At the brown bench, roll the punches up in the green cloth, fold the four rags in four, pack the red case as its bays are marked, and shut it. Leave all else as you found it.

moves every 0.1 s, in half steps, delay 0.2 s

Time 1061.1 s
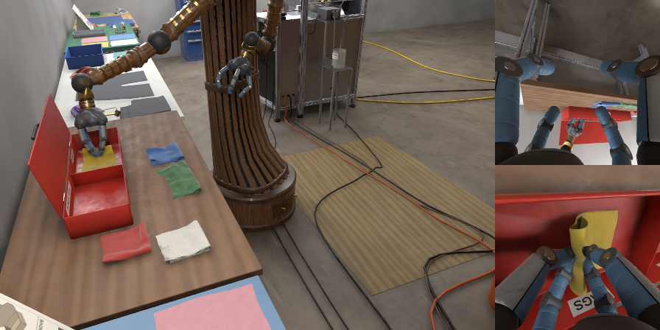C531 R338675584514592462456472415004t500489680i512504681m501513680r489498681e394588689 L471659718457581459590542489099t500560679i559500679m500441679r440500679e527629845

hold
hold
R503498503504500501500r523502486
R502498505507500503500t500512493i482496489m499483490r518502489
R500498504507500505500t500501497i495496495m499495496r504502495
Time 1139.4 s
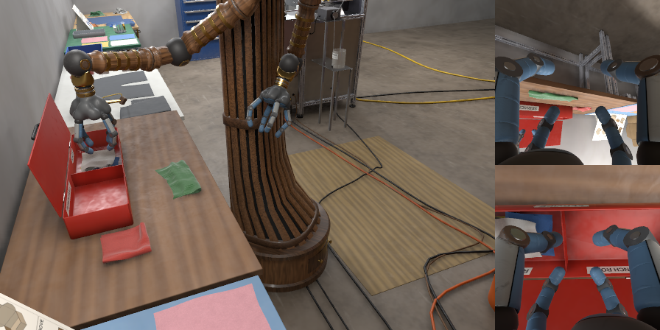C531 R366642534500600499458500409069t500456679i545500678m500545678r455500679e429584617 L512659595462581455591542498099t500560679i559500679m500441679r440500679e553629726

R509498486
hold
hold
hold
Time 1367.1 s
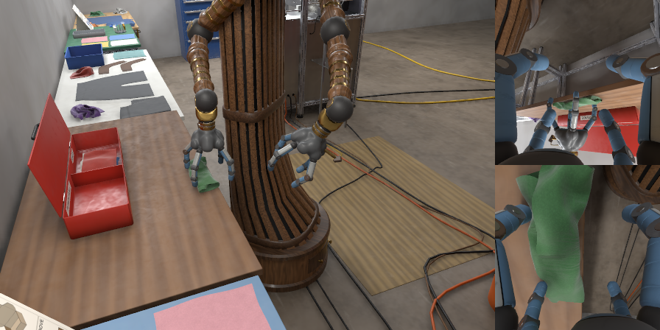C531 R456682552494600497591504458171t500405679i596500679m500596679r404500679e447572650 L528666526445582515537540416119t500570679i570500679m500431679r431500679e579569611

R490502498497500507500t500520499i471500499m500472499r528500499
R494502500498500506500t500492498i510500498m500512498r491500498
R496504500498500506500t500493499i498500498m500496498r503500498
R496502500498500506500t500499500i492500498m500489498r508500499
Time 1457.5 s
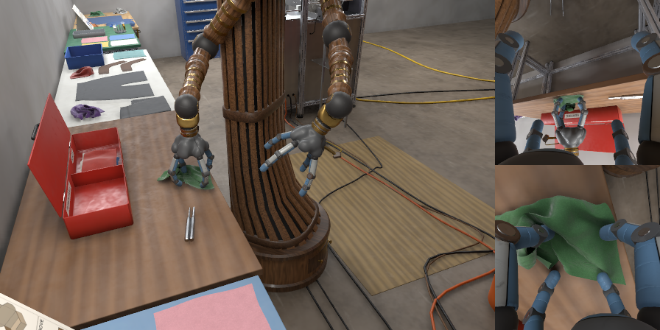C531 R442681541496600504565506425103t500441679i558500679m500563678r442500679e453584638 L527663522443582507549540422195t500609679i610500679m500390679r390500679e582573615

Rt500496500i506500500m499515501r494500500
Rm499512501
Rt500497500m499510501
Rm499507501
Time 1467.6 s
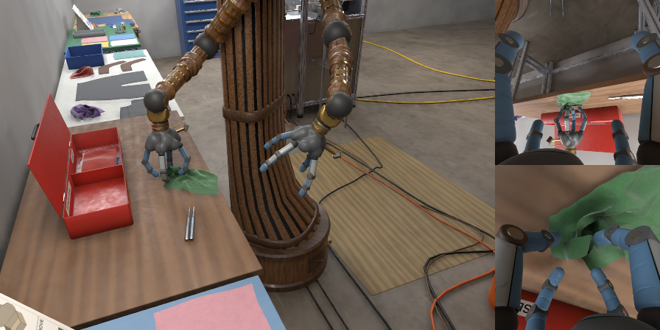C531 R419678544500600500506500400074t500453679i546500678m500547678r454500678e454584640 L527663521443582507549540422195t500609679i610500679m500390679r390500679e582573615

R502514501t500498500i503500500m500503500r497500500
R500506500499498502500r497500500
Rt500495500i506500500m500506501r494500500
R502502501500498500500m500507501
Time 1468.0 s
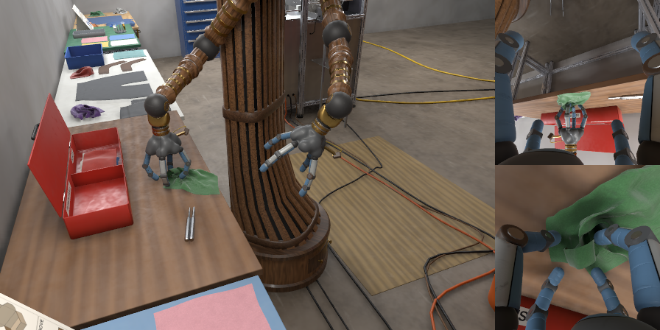C531 R419682544500600501506501400075t500452679i547500679m500547678r453500679e454585638 L527663521443582507549540422195t500609679i610500679m500390679r390500679e582573615

R503502499t500496500i508501501m500509501r495500500
R501502498500498500500t500497500i508501501m500510501r496500500
R503502499t500496500i509501501m500511501r495500500
R503502499502498501500t500496500i509500501m500511501r496500500
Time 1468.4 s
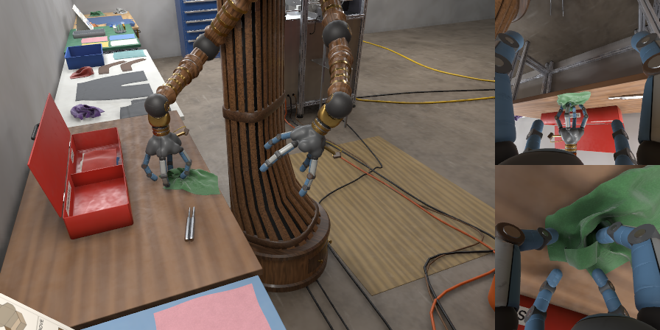C531 R419682544500600500507500400084t500447679i552500678m500551678r447500679e454585638 L527663521443582507549540422195t500609679i610500679m500390679r390500679e582573615

R503504497t500495500i510500501m500510501r496500500
R503504499500498500500t500496500i509500500m500510501r496500500
R503504499500498500500t500495500i510500500m500510501r495500500
R503504499502498501500t500496500i509500500m500510501r495500500
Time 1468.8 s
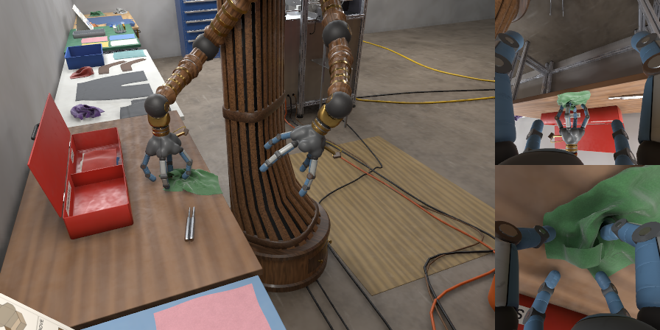C531 R419682543500600501509501400098t500442679i560500679m500560678r442500679e454585638 L527663521443582507549540422195t500609679i610500679m500390679r390500679e582573615

R503504499502498501500t500495500i508500500m500510501r493500500
R501504498t500496500i506500500m501510501
R501504498502498501500t500495500i507500500m501511501r494500500
R503504497t500496500
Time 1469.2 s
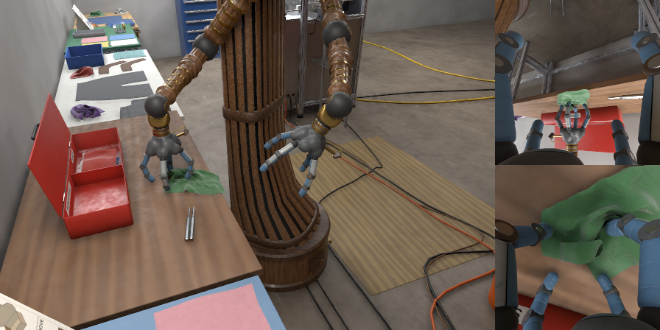C531 R419682542500600500510500401110t500437679i569500678m500567678r437500679e454585637 L527663521443582507549540422195t500609679i610500679m500390679r390500679e582573615

R503504497502498501500t500494500i506500500m500510500r495500500
Rt500496500i504500500
R503504499t500495500i505500501m500509500r495500500
Rt500496500r495500500
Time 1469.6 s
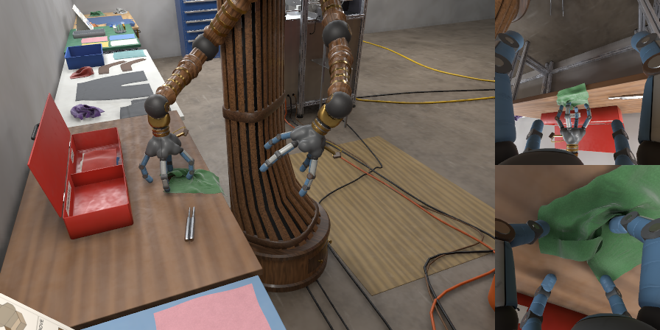C531 R419682541500600499511500401123t500431679i575500678m500574679r431500679e453585637 L527663521443582507549540422195t500609679i610500679m500390679r390500679e582573615

R503504499502498501500t500495500i507500501m499508500r493500500
R501504498
R501504498t500495500i509499500m499508500r493500500
R503504499i509499500r493501500
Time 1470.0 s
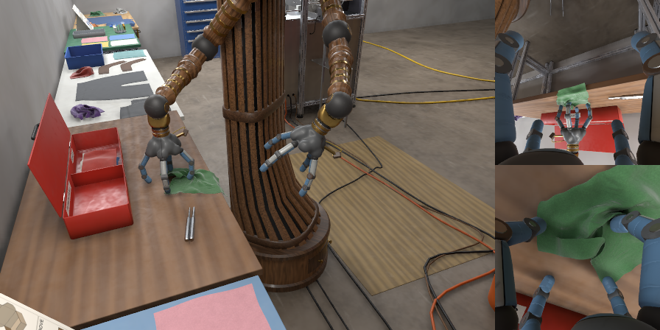C531 R419682541500600500512500401135t500425679i576501679m501580679r426500679e453585636 L527663521443582507549540422195t500609679i610500679m500390679r390500679e582573615

R503504499m498505500
Rm498504500r496501500
Rm498503500r500500501
Rr501500500
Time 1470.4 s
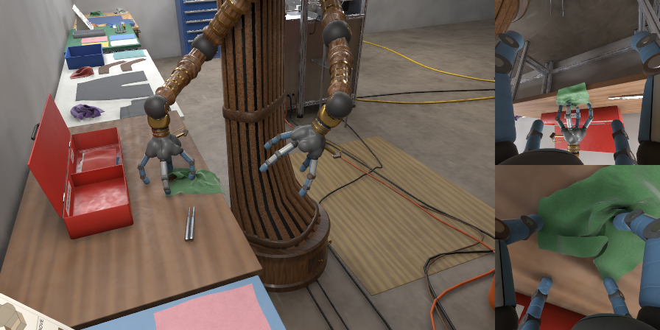C531 R420682540500600500513500401142t500421679i581501679m501583679r418500679e453585636 L527663521443582507549540422195t500609679i610500679m500390679r390500679e582573615

Rt500502500i499499500m499498500r504500500
Rt500506500i491499500m500490500r509500500
Rt500511500i484500500m500483500r516500500
Rt500510500i482500500m500482500r517500500
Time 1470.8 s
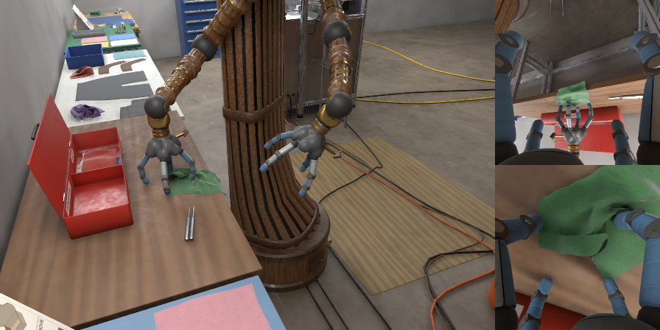C531 R420682540500600500513500401142t500422679i583500679m500583679r419500679e453585636 L527663521443582507549540422195t500609679i610500679m500390679r390500679e582573615

Rt500507500i487500500m500488500r512500500
Rt500508499i490500499m500491499r509500499
Rt500507499
Ri496500500m500496500
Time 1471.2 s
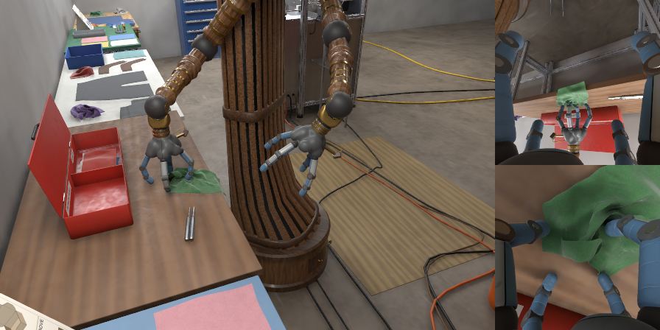C531 R420682540500600500513500401113t500433679i567500679m500566678r435500679e453585636 L527663521443582507549540422195t500609679i610500679m500390679r390500679e582573615

Rt500503500r502500500
hold
R497504501500500500500t500499501i500500501m500501501r498500501
R497504497497500501500t500491501i507500501m500508501r491500501
R498504493497500501500t500494501i504500501m500505501r493500501
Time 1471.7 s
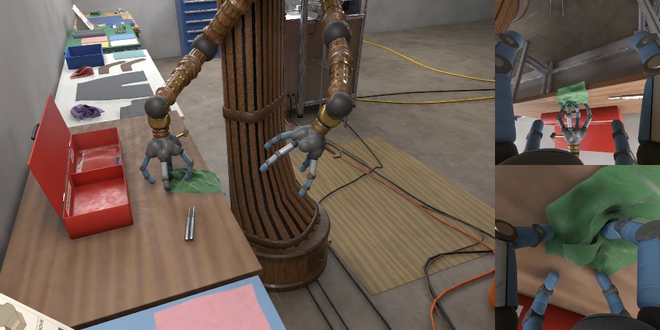C531 R420682540500600500513500401103t500440678i563500678m500562678r440500678e453585636 L527663521443582507549540422195t500609679i610500679m500390679r390500679e582573615

R498506493t500489500i510501500m500510500r489500500
R498506493t500495500i504501500m500502500r496500500
R499506491t500490500i509501500m500508500r490501500
R501506492t500495500i506501500m500504500r493501500
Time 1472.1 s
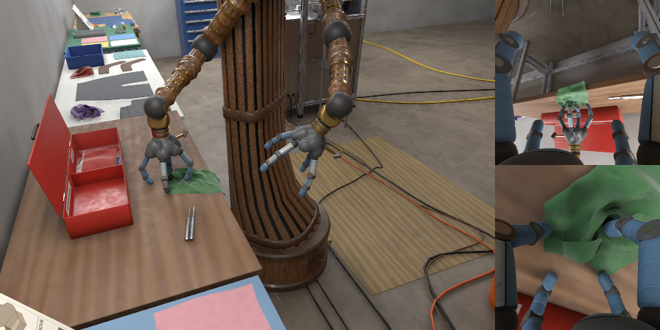C531 R419682539500600499513499401115t500433679i567499679m500568679r434499678e452585635 L527663521443582507549540422195t500609679i610500679m500390679r390500679e582573615

R501506492t500490500i512501500m500511500r487501500
R501506492t500494501i508501501m500507501r491501501
R499506491t500489500i512501500m500512500r486501500
R498506493t500494500i508501500m500507500r491502500
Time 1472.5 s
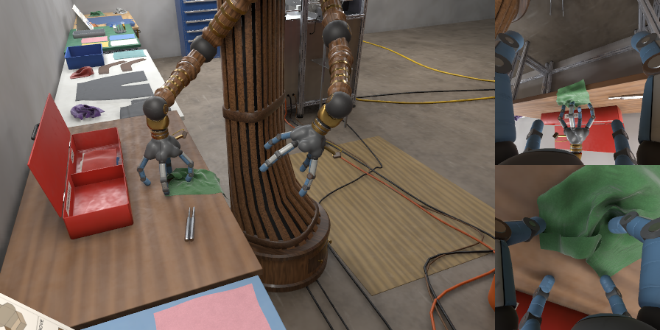C531 R419682537500600499513499401131t500424678i575499678m500574679r426499678e452586633 L527663521443582507549540422195t500609679i610500679m500390679r390500679e582573615

R498506493t500490499i512501500m499512499r487502500
R500506494
R500506494t500489499i513501499m499513499r487501499
R500506494t500495500i507501500m500501500r493501500
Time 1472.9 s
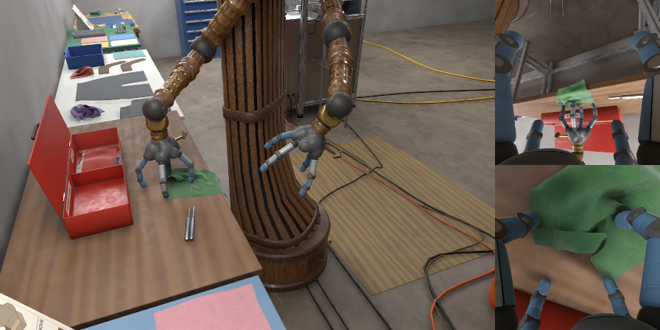C531 R419682535500600499513499401151t500414679i585500678m500585679r413500679e451586631 L527663521443582507549540422195t500609679i610500679m500390679r390500679e582573615

R499504491t500492500i510501500m500503501r491501500
R501504492t500496500i505500500m500500501r495501500
R501504492t500492499i508500499m500506500r492501499
R500504494t500491499i508500500m501509500r494500500
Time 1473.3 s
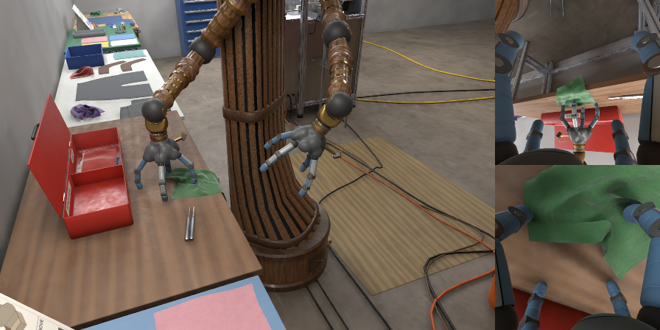C531 R419682533500600499512499401170t500403678i598500678m500593679r402500678e451586629 L527663521443582507549540422195t500609679i610500679m500390679r390500679e582573615

Rt500492500i503500501m501510500r499499501
Rt500496500i498500501m501508499r503499501
Rt500500501i496500501m500501500
Ri496500501m500498500r505499501
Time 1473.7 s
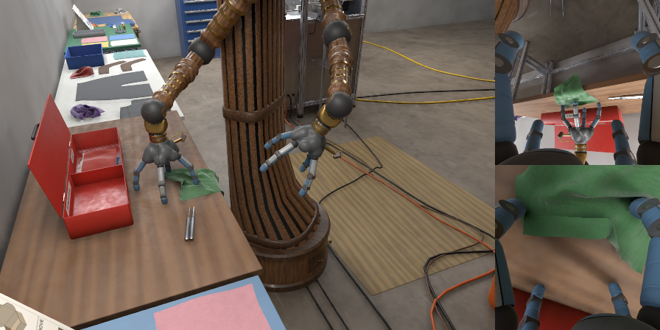C531 R419682531500600499513499401189t500393677i606500678m500602679r394501678e450586628 L527663521443582507549540422195t500609679i610500679m500390679r390500679e582573615

Rt500508502i494500502m500495502r506500502
Rt500512503i489500503m500490503r510500503
Rt500516503i482500504m500484503r517500504
Rt500516503i481500504m500482503r519500504
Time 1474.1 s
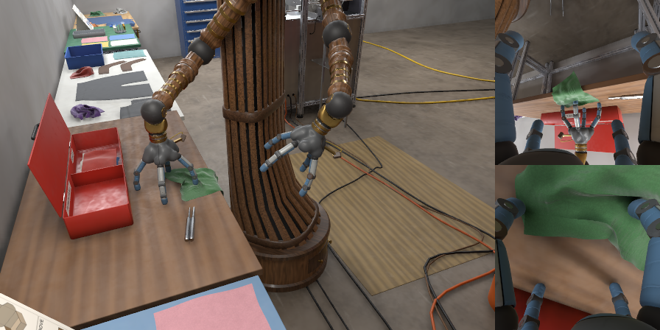C531 R419682531500600500513500401187t500395678i604500679m500601679r397500679e450586628 L527663521443582507549540422195t500609679i610500679m500390679r390500679e582573615

Rt500511502m500487502r514500503
Rt500505500i492500501m500495500r508500501
Rt500500499i498500500m500502499r502500499
Ri499500499m500504499r501500499
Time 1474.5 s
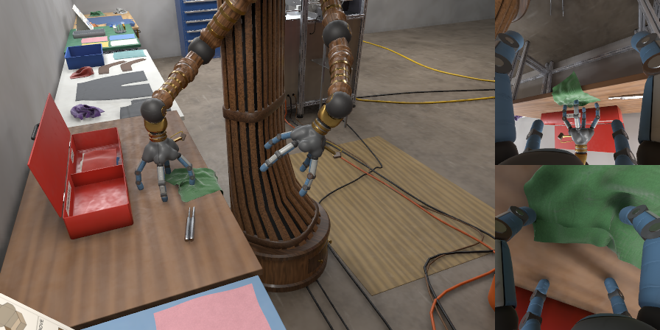C531 R419681531500600499513499401160t500408681i592500681m500587682r408500682e450586628 L527663522443582507548540422195t500609679i610500679m500390679r390500679e582573615

Rt500500499m500504498r501500499
R501500503i499500499r501500499
R501486503
R501472503
